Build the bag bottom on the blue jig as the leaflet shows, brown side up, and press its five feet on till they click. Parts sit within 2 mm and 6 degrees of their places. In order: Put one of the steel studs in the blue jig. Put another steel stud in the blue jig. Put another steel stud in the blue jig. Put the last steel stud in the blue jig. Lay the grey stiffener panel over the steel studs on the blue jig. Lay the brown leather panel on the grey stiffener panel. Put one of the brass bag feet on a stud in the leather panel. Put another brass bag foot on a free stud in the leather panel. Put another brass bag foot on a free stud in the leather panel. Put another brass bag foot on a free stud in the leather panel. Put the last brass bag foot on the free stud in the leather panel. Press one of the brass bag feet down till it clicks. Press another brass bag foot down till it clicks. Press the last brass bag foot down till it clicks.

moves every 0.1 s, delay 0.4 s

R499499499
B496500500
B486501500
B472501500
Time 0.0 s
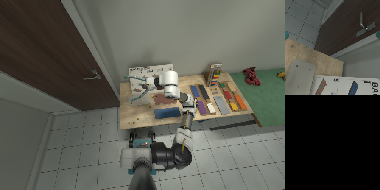C564 R485652339426564520509479597175t500404700i583548700m417548700e594677313

B459502500
B449502500
B443503500
B440502500
B441502500
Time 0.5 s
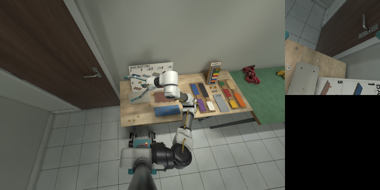C564 R485652339426564520509480598175t500404700i583548700m417548700e594677314

B445502500
B453502500
B465502500
B478501500
hold
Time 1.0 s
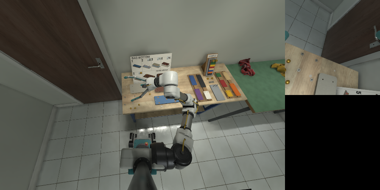C564 R485652339426564520509479597175t500404700i583548700m417548700e594677316

hold
hold
hold
hold
hold
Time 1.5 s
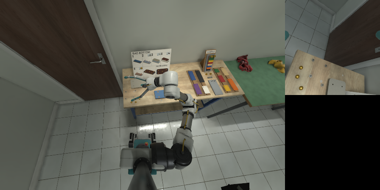C564 R485652340426564521509479597175t500404700i583548700m417548700e595677314

R499501500
R499507503500500497500t500506500i495497500m505497500
R499517508499499493500t500512500i490494500m510494500
R498530514499498489500t500512500i490494500m510494500
R498540519499498486500t500511500i491495500m509495500
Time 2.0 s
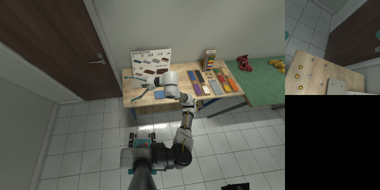C564 R485652339426564520509480597175t500404700i583548700m417548700e594677313

R498546522498498483500t500511500i490495500m510495500
R498548523498498480500t500511500i490495500m510495500
R498548523499497478500t500511500i491495500m509495500
R498549523501497477500t500511500i491494500m509494500e490482509
R498549522504497477500t500511500i491494500m509494500e491482508
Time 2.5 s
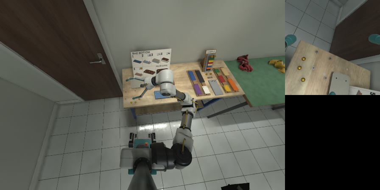C564 R485661343432571518505480598152t500418700i571541700m429541700e593677313

R498550522506498478500t500511500i490494500m510494500
R499551521510499481500t500511500i490494500m510494500
R499552521514500484500t500511500i490494500m510494500
R500550518519501488500t500512500i490494500m510494500
R500546516521501492500t500512500i490494500m510494500
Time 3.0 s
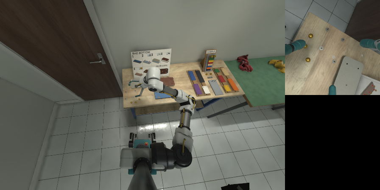C564 R487685354458590516495480598112t500439700i554531700m446531700e588672317

R501538512521501495500t500512500i490494500m510494500
R500530508519500498500t500512500i489494500m511494500
R500518504514500499500t500512500i489494500m511494500
Rt500513500i489494500m511494500
R499502500t500513500i489494500m511494500
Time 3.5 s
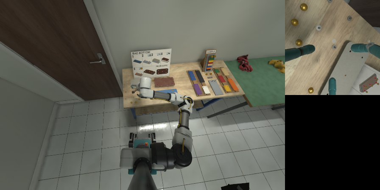C564 R489706364476590535490461592075t500458700i539522700m461522700e586677317

Rt500513500i489494500m511494500
Rt500507500i489494500m511494500
Rt500506500i495497500m505497500
Rt500504500i495497500m505497500
Rt500506498i494497498m506497498
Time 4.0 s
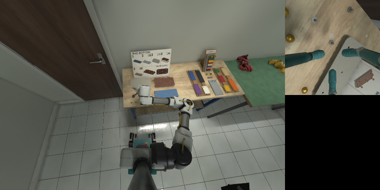C564 R489711367478585548489449585039t500476700i523513700m477513700e588683314

R498498498t500512496i485491494m515491494
Rt500499500i499500500m501500500
R498498498i504502502m496502502
hold
hold
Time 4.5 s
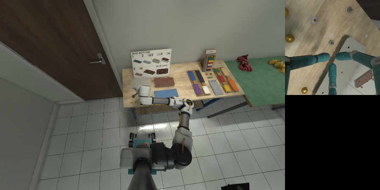C564 R489711367478585549489448585010t500489699i510506699m490506699e588683314

hold
R497500502498500499500
R495502505495500497500
R493505510491500496500
R492507513488500494500
R491508515485500493500
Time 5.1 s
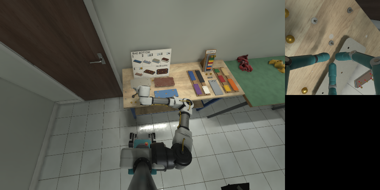C564 R489711366477585548489448585013t500487699i511506699m489506699e588683314

R490508516484500492500
R489508516483500492500
R489508515482500491500
R490507514483500492500e464480513
R491506512485499493500e468476511
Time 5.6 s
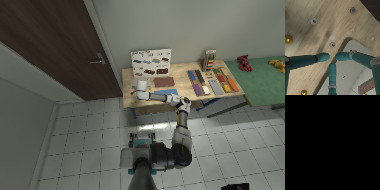C564 R487714370483591537486460591013t500487699i511506699m489506699e581680318

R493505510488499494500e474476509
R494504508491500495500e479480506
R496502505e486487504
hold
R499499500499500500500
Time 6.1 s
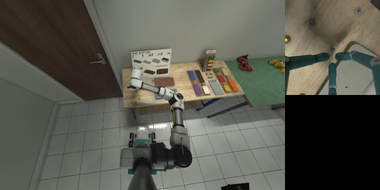C564 R484718375494599514483485597013t500487699i511506699m489506699e566672323

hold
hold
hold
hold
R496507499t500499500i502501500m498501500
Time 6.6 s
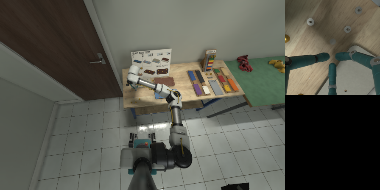C564 R483720377498600505483494598013t500487699i511506699m489506699e561667325

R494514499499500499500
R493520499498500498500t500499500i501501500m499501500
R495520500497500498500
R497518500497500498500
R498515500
